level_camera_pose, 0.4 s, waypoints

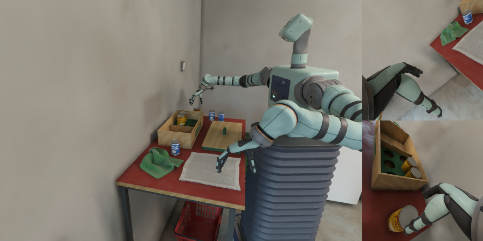R 121 435 1586, -1 100 0, -91 -1 -41, 80, tips 13 -7 104, 18 86 105, 4 86 106. L 165 351 534, 0 100 0, 98 0 -19, 81, tips 13 10 103, 18 -89 104, 3 -90 105. Base. Camera 564, 0 34 94, 100 0 0
R530609647499600500409499459080t500500500i500500500m500500500 L541588383500600500598500481081t500500500i500500500m500500500 B500500500

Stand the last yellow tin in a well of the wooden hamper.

R532622649500600500409500460080t500501500i500499500m500499500
